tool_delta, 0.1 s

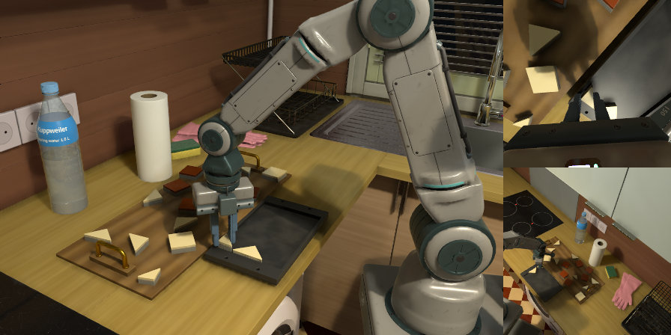R -46 518 760, 0 100 0, 96 0 29, 22. Base. Camera 559, 1 43 90, 100 -2 0

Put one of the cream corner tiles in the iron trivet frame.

R500497506500500500478 B500500500
